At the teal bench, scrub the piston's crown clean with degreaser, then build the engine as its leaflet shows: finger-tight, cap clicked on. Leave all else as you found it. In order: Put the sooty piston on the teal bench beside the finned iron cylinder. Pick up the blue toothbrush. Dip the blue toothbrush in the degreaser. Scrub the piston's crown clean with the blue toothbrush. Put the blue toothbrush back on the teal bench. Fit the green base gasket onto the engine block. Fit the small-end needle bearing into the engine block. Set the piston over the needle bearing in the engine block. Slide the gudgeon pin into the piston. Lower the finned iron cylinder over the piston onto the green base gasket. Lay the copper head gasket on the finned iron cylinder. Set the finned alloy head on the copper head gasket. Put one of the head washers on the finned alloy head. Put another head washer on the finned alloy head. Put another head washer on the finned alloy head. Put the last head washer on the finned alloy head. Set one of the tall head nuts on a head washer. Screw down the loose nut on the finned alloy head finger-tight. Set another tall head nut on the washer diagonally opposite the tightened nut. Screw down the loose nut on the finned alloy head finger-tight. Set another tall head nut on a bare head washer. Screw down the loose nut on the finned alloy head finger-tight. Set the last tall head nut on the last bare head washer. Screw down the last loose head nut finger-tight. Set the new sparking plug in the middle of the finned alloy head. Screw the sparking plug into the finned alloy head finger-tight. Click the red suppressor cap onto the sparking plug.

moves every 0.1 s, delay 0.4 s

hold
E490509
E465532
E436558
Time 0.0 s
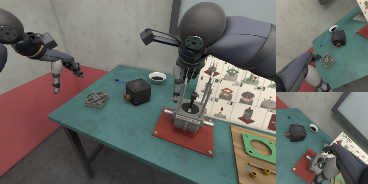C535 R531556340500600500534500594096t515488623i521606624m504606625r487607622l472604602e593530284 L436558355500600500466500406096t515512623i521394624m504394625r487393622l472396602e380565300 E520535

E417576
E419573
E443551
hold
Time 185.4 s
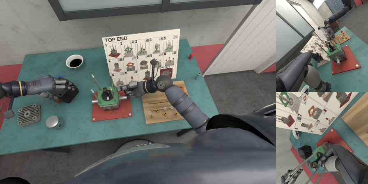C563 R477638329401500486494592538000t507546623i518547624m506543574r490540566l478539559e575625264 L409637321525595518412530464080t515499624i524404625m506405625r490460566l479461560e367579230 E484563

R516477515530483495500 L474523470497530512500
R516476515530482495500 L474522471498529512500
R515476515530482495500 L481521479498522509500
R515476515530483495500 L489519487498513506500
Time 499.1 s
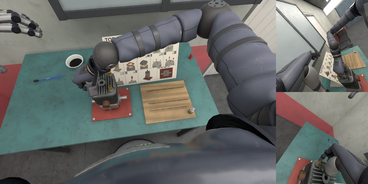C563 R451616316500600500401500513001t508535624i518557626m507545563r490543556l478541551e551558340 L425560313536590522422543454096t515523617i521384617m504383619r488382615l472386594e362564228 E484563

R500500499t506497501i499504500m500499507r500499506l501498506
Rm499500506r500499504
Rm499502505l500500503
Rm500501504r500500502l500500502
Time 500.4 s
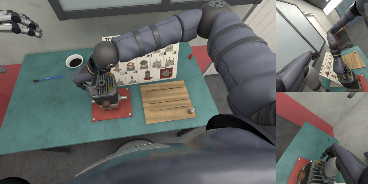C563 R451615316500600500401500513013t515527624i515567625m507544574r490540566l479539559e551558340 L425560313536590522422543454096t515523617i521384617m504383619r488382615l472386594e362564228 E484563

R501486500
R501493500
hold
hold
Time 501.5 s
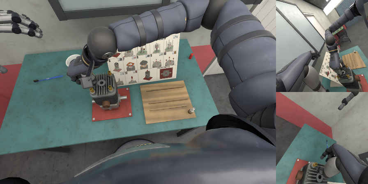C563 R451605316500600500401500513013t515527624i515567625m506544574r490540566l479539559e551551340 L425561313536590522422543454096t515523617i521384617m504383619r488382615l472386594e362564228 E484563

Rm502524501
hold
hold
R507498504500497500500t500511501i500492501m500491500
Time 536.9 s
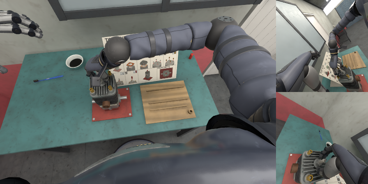C563 R459615327500600500408500539033t515523624i523570626m506571625r490541566l479540559e560567337 L425561313536590522422543454096t515523617i521384617m504383619r488382615l472386594e362564228 E484563

R526472505498505500500
R538474507498507500500e537482496
R548475508497509501500
R553476509497510501500
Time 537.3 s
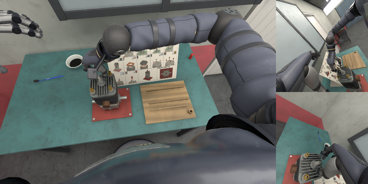C563 R460604327500600500408500540032t515523624i523570626m506570625r490541566l479540559e561562338 L425561313536590522422543454096t515523617i521384617m504383619r488382615l472386594e363564228 E484563

R555477510497510501500
R554477510497511500500
R553481511497511500500
R552487513497510500500e549488466
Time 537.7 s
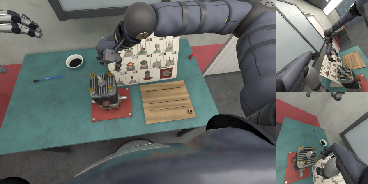C563 R477593330498600497413500550032t515523624i523570626m506570625r490541566l479540559e575555336 L425561313537590522422543454096t515523617i521384617m504383619r488382615l472386594e363564228 E484563

R550498517498510500500
R548509521499511500500
R546521525499511500500
R544527528499511500500
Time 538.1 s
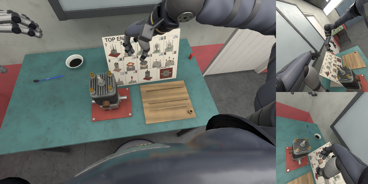C563 R500584334496600493422501563032t515523624i523570626m506570625r490541566l479540559e598551326 L425561313537590522422543454096t515523617i521384617m504383619r488382615l472386594e362564228 E484563

R543530528499512500500
R543530528499512500500
R543530528500511500500
R543530528500511499500
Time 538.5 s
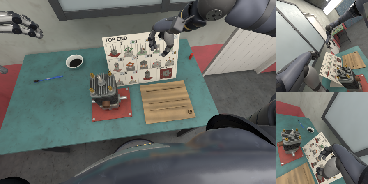C563 R520590344494600492433502574032t515523624i523570626m506570625r490541566l479540559e615550310 L425561313536590522422543454096t515523617i521384617m504383619r488382615l472386594e362564228 E484563

R543530528500511499500
R543530528500511500500
R543530528500512500500
R541530529500512500500
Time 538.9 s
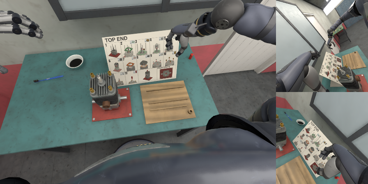C563 R538603356493599492447503585032t515523624i523570626m506570625r490541566l479540559e623551298 L425561313536590522422543454096t515523617i521384617m504383619r488382615l472386594e362564228 E484563

R538531531500512499500
R535533532500511498500
R531535535501511498500
R527536537502512497500e487512521
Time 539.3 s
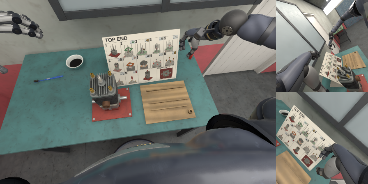C563 R557616368492599492462504592032t515523624i523570626m506570625r490541566l479540559e626551293 L425561313536590522422543454096t515523617i521384617m504383619r488382615l472386594e362564228 E484563

R524536538502512497500
R523535540502512497500
R523537539502512497500
R523537539502512497500
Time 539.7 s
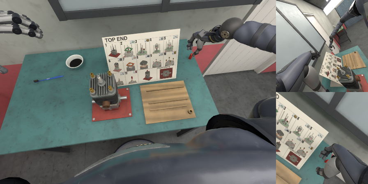C563 R572631382492600494478504597032t515523624i523570626m506570625r490541566l479540559e624555297 L425561313536590522422543454096t515523617i521384617m504383619r488382615l472386594e362564228 E484563

R524537539502512496500
R523537539502511496500
R517533531502509497500
R511527521502506498500
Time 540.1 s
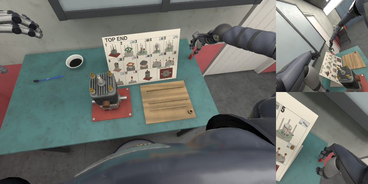C563 R583646399496600497496503600032t515523624i523570626m506570625r490541566l479540559e615562307 L425561313536590522422543454096t515523617i521384617m504383619r488382615l472386594e362564228 E484563

R505517511501504499500
R501506504
hold
hold
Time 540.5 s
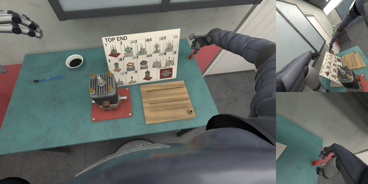C563 R592661413500600499510501599032t515523624i523570626m506570625r490541566l479540559e600574318 L425561313536590522422543454096t515523617i521384617m504383619r488382615l472386594e362564228 E484563

hold
hold
hold
R499504501
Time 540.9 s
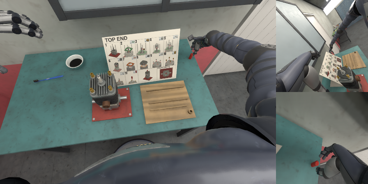C563 R593664415500600499513501599032t515523624i523570626m506570625r490541566l479540559e595578321 L425561313536590522422543454096t515523617i521384617m504383619r488382615l472386594e362564228 E484563

R499508502501500500500
R500513502
R501516501
R500515500
R500512500
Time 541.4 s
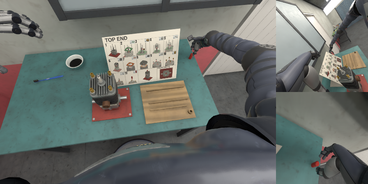C563 R592665415500600499512501599032t515523624i523570626m506570625r490541566l479540559e594578321 L425561313536590522422543454096t515523617i521384617m504383619r488382615l472386594e362564228 E484563

R500508500
R500505500
hold
hold
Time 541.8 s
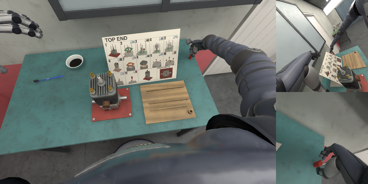C563 R593671416500600500512500599032t515523624i523570626m506570625r490541566l479540559e588583322 L425561313536590522422543454096t515523617i521384617m504383619r488382615l472386594e362564228 E484563

hold
hold
hold
hold
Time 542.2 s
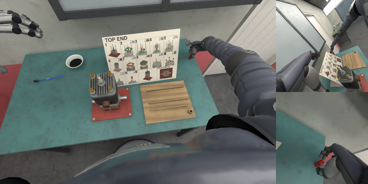C563 R592673416500600500512500599032t515523624i523570626m506570625r490541566l479540559e585585323 L425561313536590522422543454096t515523617i521384617m504383619r488382615l472386594e362564228 E484563

R501500500
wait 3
Rt500505500i500494500m500495500
hold
Rt500505500i500493500m500495500
Rt500505500i500493500m500495500
Rt500504500i500493500m500495500
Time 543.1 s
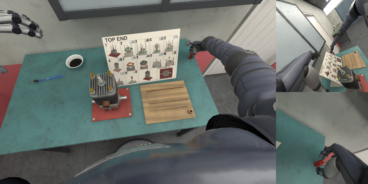C563 R593673416500600500512500599032t515523624i523570626m506570625r490541566l479540559e584585323 L425561313536590522422543454096t515523617i521384617m504383619r488382615l472386594e362564228 E484563

Rt500504500i500493499m500495500
Rt500500499i500498499m500495500
Rt500503499i500497499m500499499
Rt501514496i499494498m500496498r500500499l500500499
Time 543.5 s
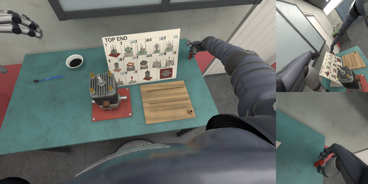C563 R593673416500600500512500599018t515529624i523562626m506564625r490541566l479540559e584585323 L425561313536590522422543454096t515523617i521384617m504383619r488382615l472386594e362564228 E484563

Rt503524492i498489496m499492495r500500497l500500497
Rt503521493
Rr500500497l501501498
Rr500500497l501501498
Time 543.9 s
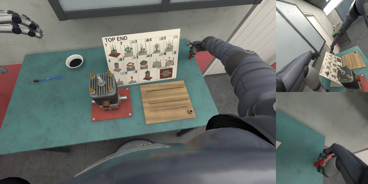C563 R593673416500600500512500599014t515529624i524558625m506559626r490541566l479540559e584585323 L425561313536590522422543454096t515523617i521384617m504383619r488382615l472386594e362564228 E484563

Rl501501498
Rr500500497l500500498
hold
Rr500501497l500500498
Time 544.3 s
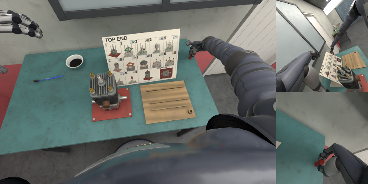C563 R593673416500600500512500599011t515532624i524557625m506560625r490540563l479540556e584585323 L425561313536590522422543454096t515523617i521384617m504383619r488382615l472386594e362564228 E484563

hold
hold
R500497500t502519494r500501498l500501499
R500495500
R500490500
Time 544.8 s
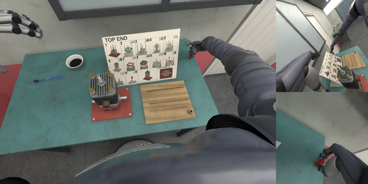C563 R593673416500600500512500599011t515532624i524557625m506560624r490541558l479541553e584585323 L425561313536590522422543454096t515523617i521384617m504383619r488382615l472386594e362564228 E484563

R499486499500499500500
R497482495499497501500e523482496
R493480490499495502500
R488477480498490502500t502520493i497488496r500501499
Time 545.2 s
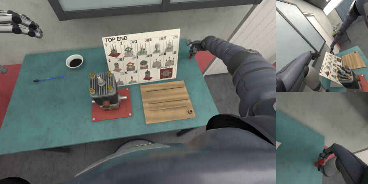C563 R593671416500600500512500599011t515532624i524557625m506560625r490542556l478542551e586584322 L425561313536590522422543454096t515523617i521384617m504383619r488382615l472386594e362564228 E484563

R482474470496485503500t503523491i497487495m500490495
R477470463495481504500t503526490i497486494m500488495
R474468459494479504500t503527489i497485494
R473467458494478504500
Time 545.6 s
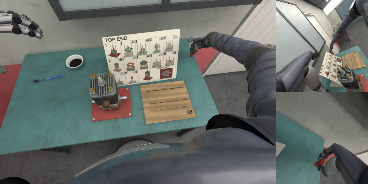C563 R591664413499600499507501600011t515532624i524557625m506560625r490542556l478542551e595577320 L425561313536590522422543454096t515523617i521384617m504383619r488382615l472386594e362564228 E484563

R472468458494477504500t504527489m499488494
R472468459494477505500
R471469459494477505500
R468469461495476504500
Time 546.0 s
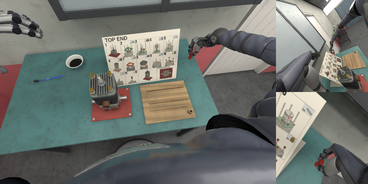C563 R581651397496600491479508597011t514533624i523557626m506560625r490543556l478542551e611567311 L425561313536590522422543454096t515523617i521384617m504383619r488382615l472386594e362564228 E484563

R464471464497475504500
R459472467498474504500
R456474468499473504500e498494505
R454474470500472504500e495496509
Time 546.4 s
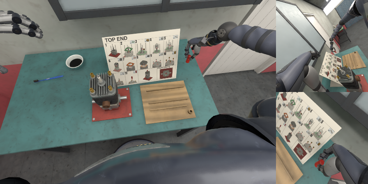C563 R569638378495598482448513584011t514533624i523557626m505560625r490543556l478542551e619560303 L425561313536590522422543454096t515523617i521384617m504383619r488382615l472386594e362564228 E484563

R454474470501472504500
R454475470500472504500
R454475470500472504500
R453475470501472503500
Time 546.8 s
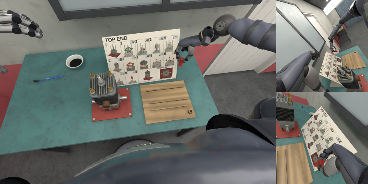C563 R552626364498598480420511559011t514533624i523557626m505560625r490543556l478542551e621556301 L425561313536590522422543454096t515523617i521384617m504383619r488382615l472386594e362564228 E484563

R454475471501472503500
R454475470501473504500
R454475471501473504500e470503529
R452477473501472503500e463501533
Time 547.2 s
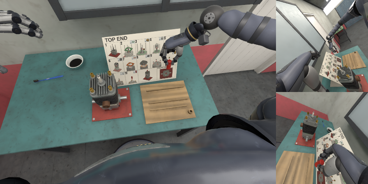C563 R532616351501598481402506521011t514533624i523557626m505560625r490543556l478542551e617557307 L425561313536590522422543454096t515523617i521384617m504383619r488382615l472386594e362564228 E484563

R450480478502472503500e454502535
R447484482502472504500e447504534
R445485486503471504500e440502532
R444486488504471504500e434500528
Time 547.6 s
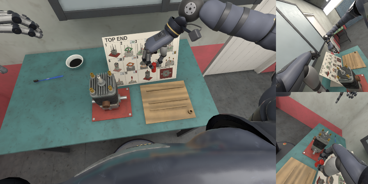C563 R513605339504599484402501480011t514533624i523557626m505560625r490543556l478542551e607559318 L425561313536590522422543454096t515523617i521384617m504383619r488382615l472386594e362564228 E484563

R443487489504471504500e429497523
R443488488504470504500
R445488489504471504500
R453492491504476504500
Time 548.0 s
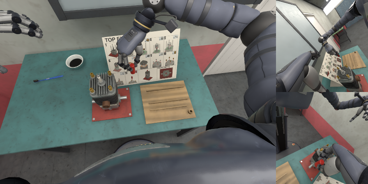C563 R490598331505599491419498441011t514533624i523558626m505560625r490543556l478542551e584560332 L425561313536591522422543454096t515523617i521384617m504383619r488382615l472386594e362564228 E484563

R465499493503482503500
R482504496502490502500
R496507499t503526489
R502505500
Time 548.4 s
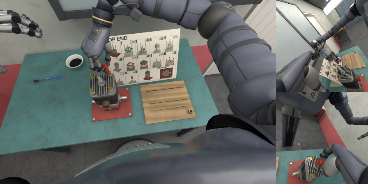C563 R466593327501600497451498413011t514533624i523558626m505560625r490543556l478542551e554559339 L425561313536590522422543454096t515523617i521384617m504383619r488382615l472386594e363564228 E484563

R501502500
R500500500
hold
hold
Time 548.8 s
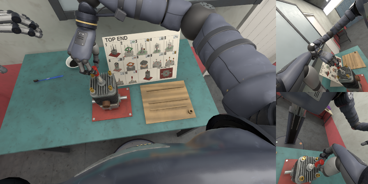C563 R459595326500600500463500407010t514533624i523558626m505560625r490543556l478542551e541559339 L425561313536590522422543454096t515523617i521384617m504383619r488382615l472386594e363564228 E484563

hold
hold
hold
R500501501499500499500
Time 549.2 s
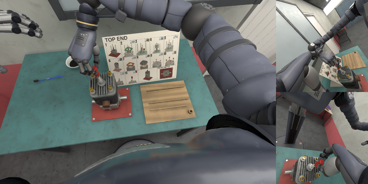C563 R459595326499600500463500407010t514533624i523558626m505560625r490543556l478542551e541559339 L425561313536590522422543454096t515523617i521384617m504383619r488382615l472386594e363564228 E484563

R500502501498500499500
R500503501497500499500
R501503502497500499500
R501503502498500499500e499499500
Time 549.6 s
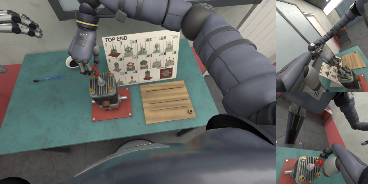C563 R459595326500600500463500407010t514533624i523558626m505560625r490543556l478542551e541559339 L425561313536590522422543454096t515523617i521384617m504383619r488382615l472386594e362564228 E484563

R501504500e500499500
R500505500499500500500e500500500
R500507500e501505499
R500508500e500505499
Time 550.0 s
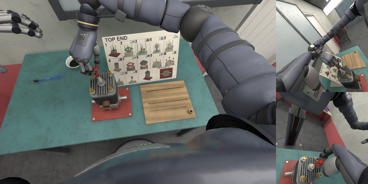C563 R459596327501600496463496407010t514533624i523558626m505560625r490543556l478542551e540560338 L425561313536590522422543454096t515523617i521384617m504383619r488382615l472386594e362564228 E484563

R500508500
R500508500
R501508500
R501507500
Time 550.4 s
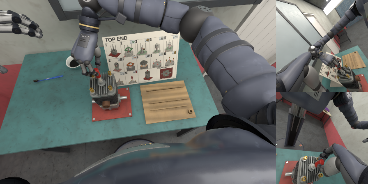C563 R459599327501600494462495407010t514533624i523558626m505560625r490543556l478542551e540561338 L425561313536590522422543454096t515523617i521384617m504383619r488382615l472386594e362564228 E484563

R500506500
R500505500t502525490i498484493
R500505500
R500506500
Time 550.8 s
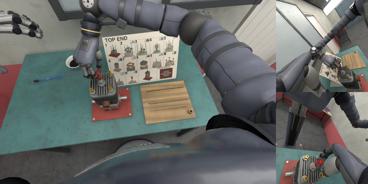C563 R460603327501600495463495407010t514533624i523558626m505560625r490543556l478542551e541563338 L425561313536590522422543454096t515523617i521384617m504383619r488382615l472386594e362564228 E484563

R500507500
R500508500
hold
hold
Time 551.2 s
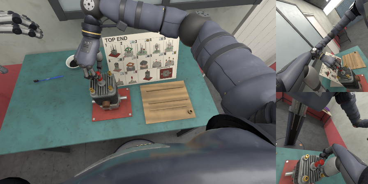C563 R459604327501600495462495407010t514533624i524556625m505559624r490543556l478542551e540564338 L425561313536590522422543454096t515523617i521384617m504383619r488382615l472386594e362564228 E484563

hold
R500504501
R500501501
R500498500
R500496500
Rt504526490
R500496500
hold
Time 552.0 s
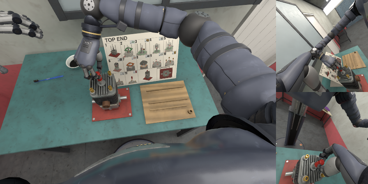C563 R459604327501600495462496407010t514533624i524556625m505559624r490543556l478542551e540564338 L425561313536590522422543454096t515523617i521384617m504383619r488382615l472386594e362564228 E484563

hold
R500500499
hold
hold
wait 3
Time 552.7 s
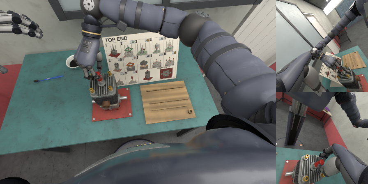C563 R459604326501600495463495407010t514533624i524556625m505560625r490543556l478542551e541564338 L425561313536590522422543454096t515523617i521384617m504383619r488382615l472386594e362564228 E484563

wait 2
Rt503519494i497490496m500491496
Rt501506499i499497499m500497499
Rt500499500i500501500m500501500
R500500500t500498500i501502500m500502500
Rt500498500i500503500m500504500
Rt500497500i500505500m500505500r500500501
Rt501490500i500513500m500510500r500499502l500498504
Rt501492500i500512500m501508500r500498506l500499503
Rt501495500r500499504l501498504
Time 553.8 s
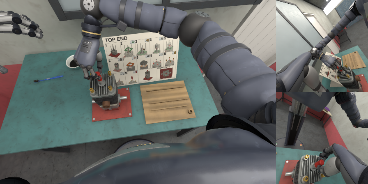C563 R459604326501600495463496407014t514530624i524558625m505561625r490543556l478542551e541564338 L425561313536590522422543454096t515523617i521384617m504383619r488382615l472386594e362564228 E484563

Rr500499506l501499504
Rr500499505l501499504
Rl500500503
hold
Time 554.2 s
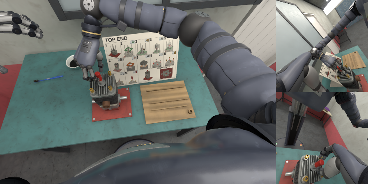C563 R459604326501600495463495407033t514522624i524569625m505571625r490541558l478540554e541564338 L425561313536590522422543454096t515523617i521384617m504383619r488382615l472386594e362564228 E484563

Rr500500501l500500501
hold
R500498500
R501492500
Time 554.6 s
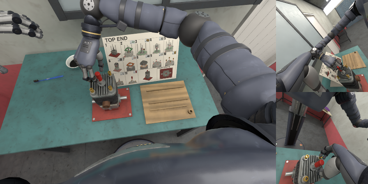C563 R459604326501600495463495407036t515521624i524572625m506572625r490540565l479539559e541564338 L425561313536590522422543454096t515523617i521384617m504383619r488382615l472386594e362564228 E484563

R502484500500501500500
R509477500499504501500
R519475499498509503500
R535479498496516506500
R548488497494522509500e577510493
